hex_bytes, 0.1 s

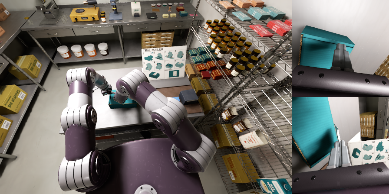R -156 712 541, -5 66 75, -4 -75 66, 0. L -305 777 562, -6 96 28, -22 -28 93, 0. Base. Head -8 56. Camera 901, 0 83 56, 100 0 0

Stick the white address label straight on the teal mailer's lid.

83E80D8068057F0806FFF8018087FD7FD7F680BFFF800800800800800
